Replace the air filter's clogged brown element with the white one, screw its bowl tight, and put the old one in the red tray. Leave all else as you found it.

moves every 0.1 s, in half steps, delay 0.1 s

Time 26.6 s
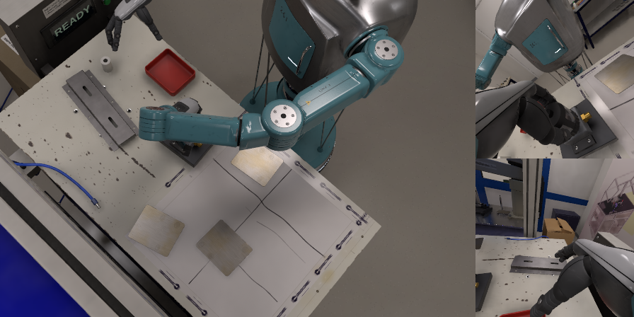C569 R457784433514588455404500470096t515488623i521606624m504606625e476768531 L491802381500600500458500409046t515484625i522423626m504423625e548752357

L499500498500402500500t503470492e582492421
L500500500501396502500t503469491i499522494m501512497
L500500500501396502500
L500500500501398502500e575466455
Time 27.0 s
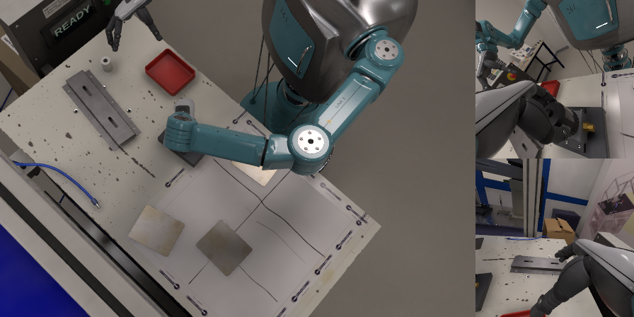C569 R457784432514588455404500470096t515488623i521606624m504606625e476768531 L491802381500600499518499402043t515482624i522424625m503424625e561751345

L497500499501402502500i498522495
L499498498503412501500e540440487
L499500498503422501500
L499500498500428500500
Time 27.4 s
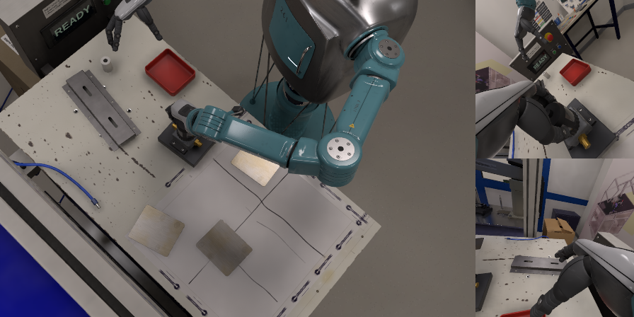C569 R457784433514588455404500470096t515488623i521606624m504606625e476768531 L491802381500600500577500437043t515482624i522424625m504424625e574741339

L500500500499430498500e500460511
L500500500500430500500
L500500500500426500500
L500500500500414500500
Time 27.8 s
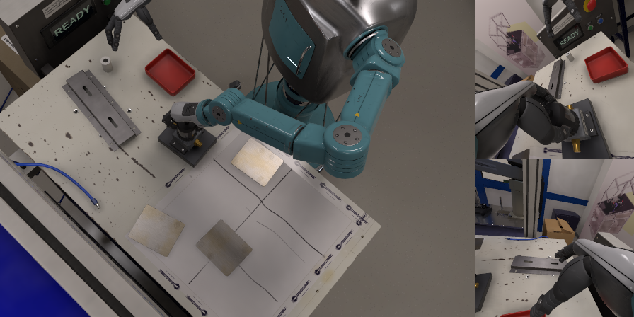C569 R457784432514588455405500470096t515488623i521606624m504606625e476768531 L491802381500600500599500490043t516482624i522424625m504424625e573731341

L499500498500404500500
L499500498500398500500e436486547
L497500499500394500500
L499500498500394500500e426492565
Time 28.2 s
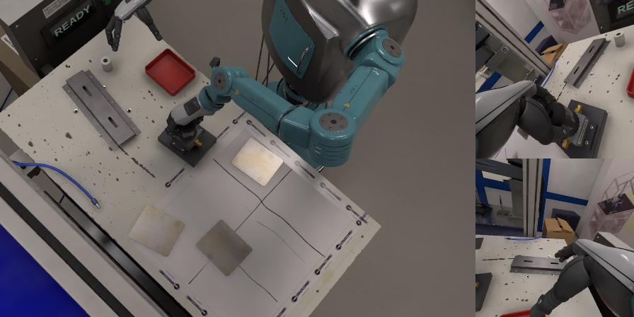C569 R457784432514588455404500470096t515488623i521606624m504606625e476768531 L491802381500600500587500549043t516482624i522424625m504424625e565730347

L499500498500396500500
L499500498500396500500
L500500500500402500500e445518559
L500500500500420500500
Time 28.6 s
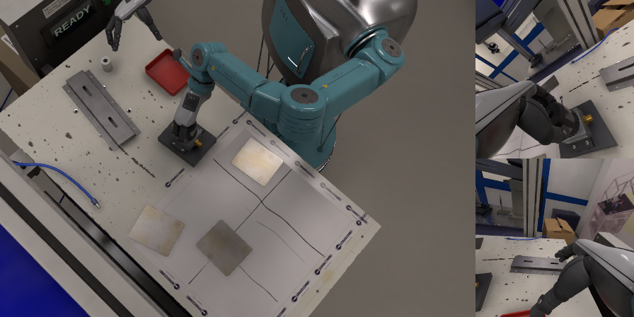C569 R457784433514588455404500470096t515488623i521606624m504606625e476768531 L491802381500600500528500596043t516483624i522425625m504425625e550730360

L500500500500444500500
L500500500500472500500
hold
hold
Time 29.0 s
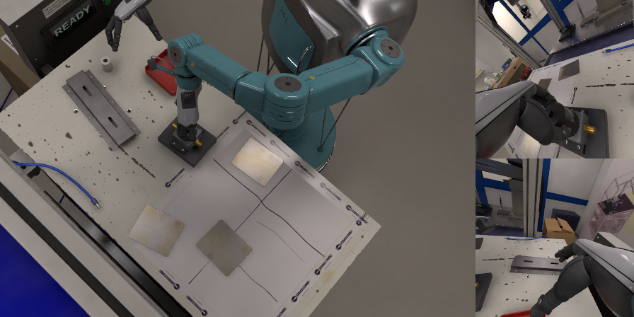C569 R457784432514588455404500470096t515488623i521606624m504606625e476768531 L491802381500600500485500599043t515483624i522425625m504425625e544733367

Lt501479495i499514497m501507498
L500500500500500500500t500495500i500503500m500502500
Lt500501500i500499500m500499500
L500500500500504500500t500501500i500499500m500499500
L501500502500524500500t500501500i500498500m500498500
L500500500500546500500t500502500i500498500m500498500e520486478
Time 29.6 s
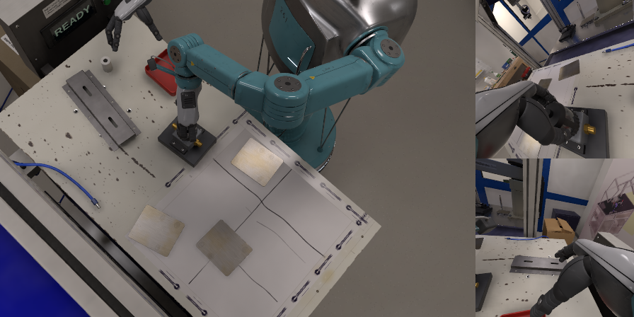C569 R457784432514588455404500470096t515488623i521606624m504606625e476768531 L491802381500600500488500599048t516485624i522422626m503423625e544733367

L500500500500574500500t500507500i500493500m500493500
L500500500500594500500i499493500m501492500e549480448
L502500499500602500500t500504500i499496500m501495500
L502500499502602499500e567494437
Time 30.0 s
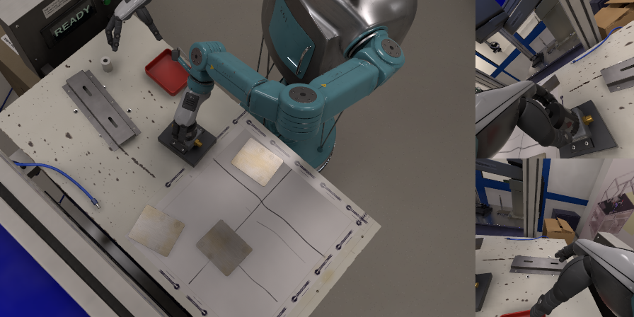C569 R457784432514588455404500470096t515488623i521606624m504606625e476768531 L491802381500600499544500590060t515491624i522416626m504416625e551730359

L500502500502604499500
L500500500500604500500t500499500e572510442
L502498499500602500500
L502498499502598499500e557512462
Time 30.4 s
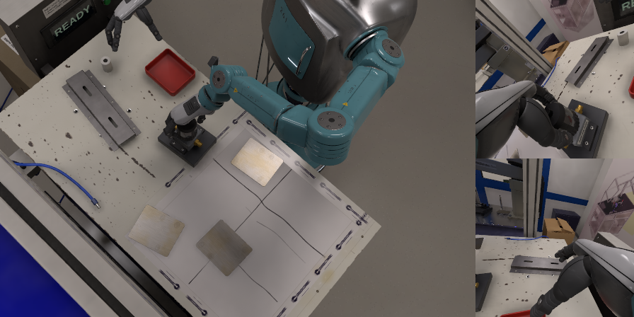C569 R457784432514588455404500470096t515488623i521606624m504606625e476768531 L491802382501600499597500525060t515491624i521416626m504415625e569731344

L500500500502588499500e539504477
L497500499503576501500
L497500499503568501500
L499500498503570501500e505554483
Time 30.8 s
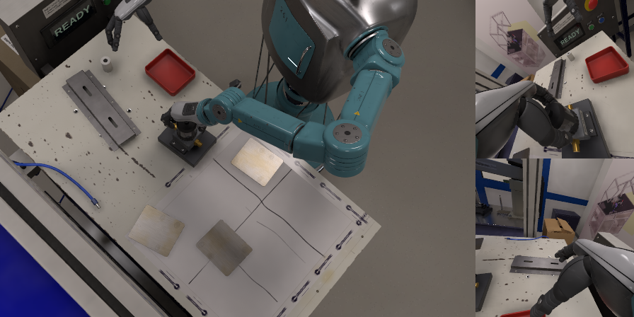C569 R457784433514588455404500470096t515488623i521606624m504606625e476768531 L491802382500600499596500472060t515491624i521416626m504415625e574732341

L499500498500574500500
L501502497500578500500
L500500500500586500500
L500500500500594500500
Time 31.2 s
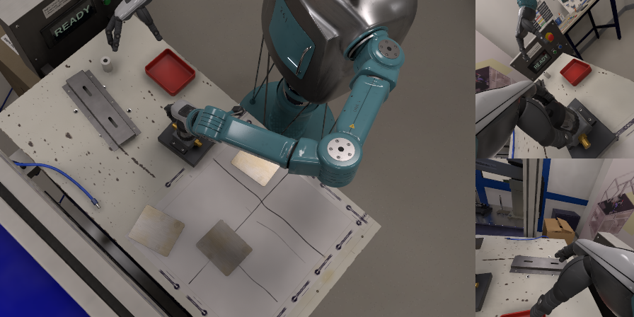C569 R457784432514588455404500470096t515488623i521606624m504606625e476768531 L491802381500600500568500426060t515491624i521416626m504415625e573743338

L500500500500602500500e430532541
L500502500500604500500
L498500501498604501500
L498500501498602501500e417502581
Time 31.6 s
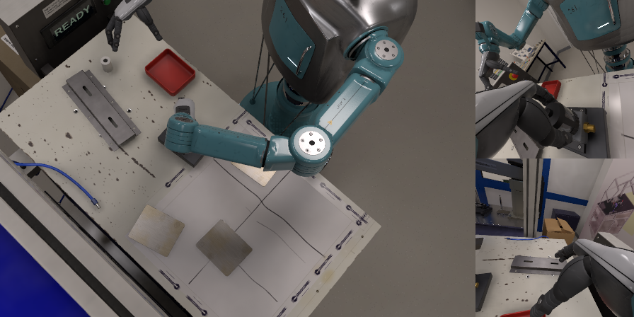C569 R457784432514588455404500470096t515488623i521606624m504606625e476768531 L491802381499600501490501400060t515491624i521416626m504415625e555752350

L500500500497584499500
L500500500497562499500
L499500498497534499500
L499500498496512499500
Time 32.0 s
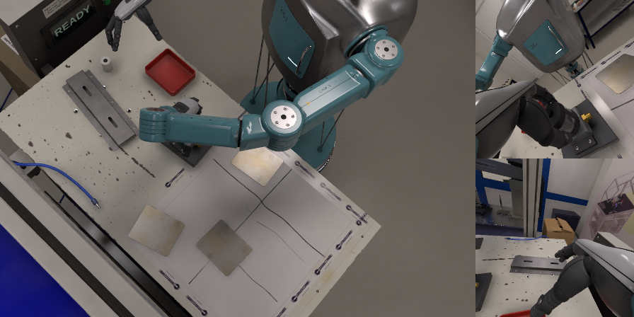C569 R457784432514588455404500470096t515488623i521606624m504606625e476768531 L491802381500600502447502415060t515491624i521416626m504415625e545752361

hold
L500500500498500501500
Lt500497500i500502500m500503500
Lt500495500i500504500m500505500
L499500498i500504500m500505500
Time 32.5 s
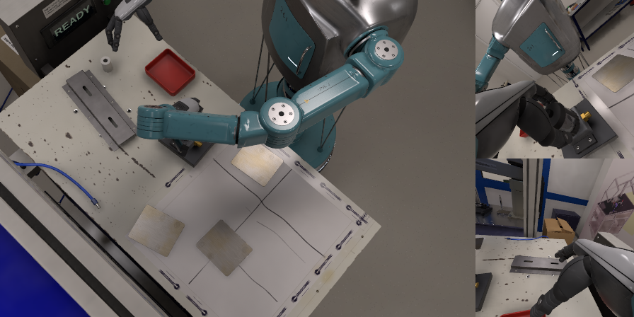C569 R457784432514588455404500470096t515488623i521606624m504606625e476768531 L491802381500600501445500416059t515490624i521416626m504416625e544752363

Lt500495500i500505500m500505500
Lt500496500i500505500m500505500
Lt500496500i500505500m500505500
L500500500500496500500t500501500i500501500m500505500
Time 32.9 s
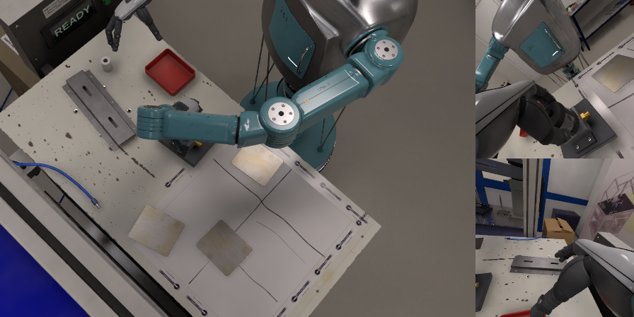C569 R457784432514588455404500470096t515488623i521606624m504606625e476768531 L491802381500600500446500416048t516485624i521422626m504423625e544752363

L500500500500476500500t500490499i500507499m500503499
L500500500500454500500t501477496i499514497m500506498
L499500498500428500500t502467492i499520495m500509497e559494434
L500500500500406500500m500510497
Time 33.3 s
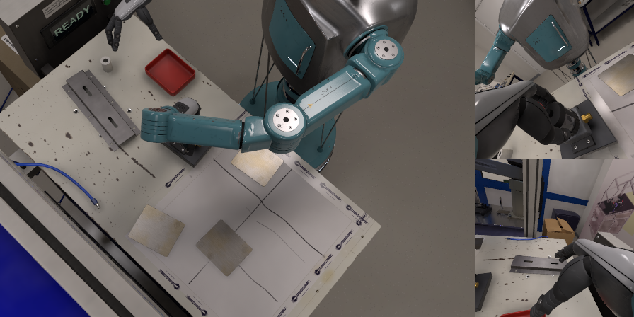C569 R457784432514588455404500470096t515488623i521606624m504606625e476768531 L491802381500600500461500408045t515484624i521424625m504424625e547752358

L500500500501398502500t503468491i499522495m500512497
L500500500501396502500e587480436
L498500501501396502500
L498500501503398501500e565454468
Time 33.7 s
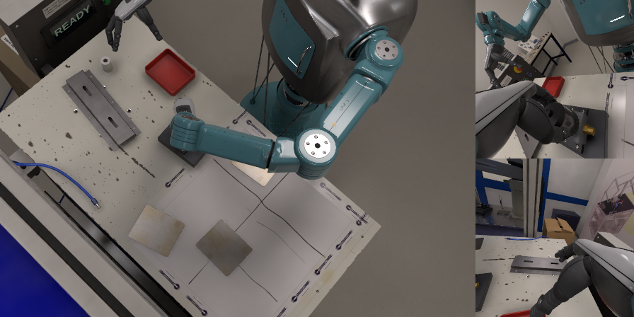C569 R457784432514588455404500470096t515488623i521606624m504606625e476768531 L491802381500600499531499405043t515482624i521424625m504424625e564749343

L498500501503408501500
Re499500498 L497500499503420501500e527436499
L497500499500428500500
L500500500500430500500e504452511
